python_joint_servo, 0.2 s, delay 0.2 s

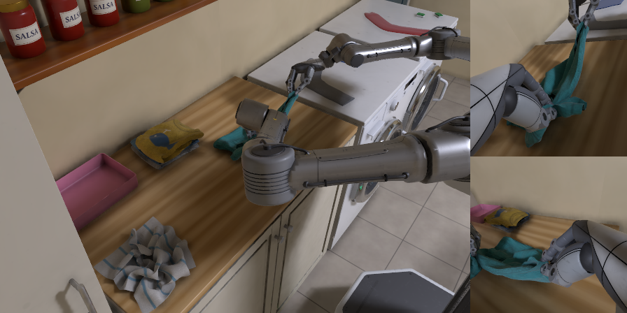R joints 50 53 -56 104 69 -35 57, 690 -101 124, -14 66 -74, 97 23 2, 0, tips 19 51 132, 26 62 136, 7 57 135, -11 53 132. L joints 67 63 -83 110 67 -30 36, 655 151 91, -8 -21 -98, -78 62 -7, 0, tips 19 -50 131, 18 -65 136, 5 -60 134, -11 -57 132. Torso joints 767. Base. Camera 54 969 915, 49 -56 -67, -76 -65 0
right.servo_j([0.867, 0.929, -0.969, 1.812, 1.204, -0.612, 0.997])
right.gripper.move(0.000)
right.move_thumb(0.019, 0.051, 0.132)
right.move_index(0.026, 0.062, 0.136)
right.move_middle(0.007, 0.057, 0.135)
right.move_ring(-0.011, 0.053, 0.132)
left.servo_j([1.173, 1.094, -1.443, 1.914, 1.165, -0.522, 0.634])
left.gripper.move(0.000)
left.move_thumb(0.019, -0.050, 0.131)
left.move_index(0.018, -0.065, 0.136)
left.move_middle(0.005, -0.060, 0.134)
left.move_ring(-0.011, -0.057, 0.132)
torso.move(0.767)
base.move(0.000, 0.000, 0.000)

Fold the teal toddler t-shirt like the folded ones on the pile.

right.servo_j([0.857, 0.926, -0.940, 1.822, 1.155, -0.595, 1.040])
right.move_thumb(0.022, 0.079, 0.115)
right.move_index(0.020, 0.036, 0.124)
right.move_middle(0.006, 0.048, 0.130)
left.servo_j([1.191, 1.138, -1.398, 1.906, 1.280, -0.484, 0.671])
left.move_thumb(0.022, -0.078, 0.115)
left.move_index(0.021, -0.041, 0.125)
left.move_middle(0.005, -0.051, 0.130)
torso.move(0.774)
